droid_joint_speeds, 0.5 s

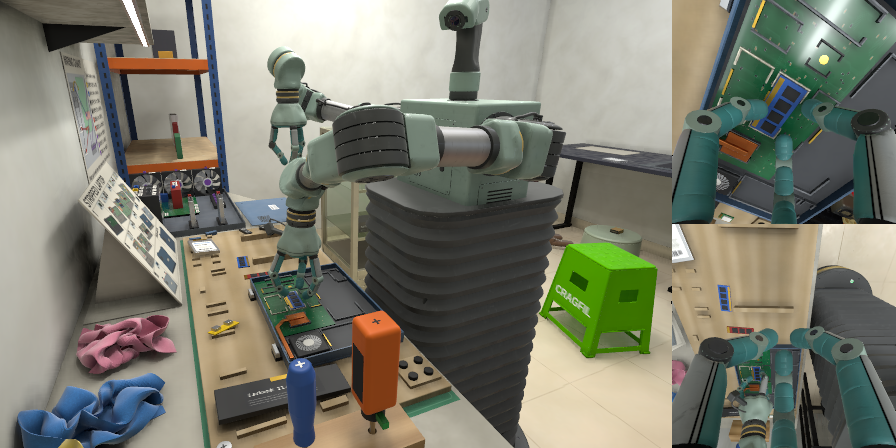R joints 106 62 -75 127 -118 138 47, 349 -290 274, 0 0 -100, -87 50 0, 14, tips 0 -15 147, 13 8 147, -13 7 146. L joints 98 13 -113 109 -118 81 -46, 436 11 50, 9 0 -100, -50 -87 -4, 37, tips 0 27 146, 22 -13 146, -22 -13 146. Torso joints 329. Base. Camera 657 737 467, -37 -87 -33, -92 40 0

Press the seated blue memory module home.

[0.00, 0.00, 0.00, 0.00, 0.00, 0.00, 0.00, 0.90, 0.000, 0.000, 0.000, 0.000, 0.000, 0.000, 0.000, 0.000, 0.000, 0.00, 0.00, 0.00, -0.03, 0.03, 0.00, -0.04, 0.86, 0.000, -0.024, 0.000, -0.019, 0.010, 0.000, 0.022, 0.012, 0.002, 0.000, 0.000, 0.000, 0.000]
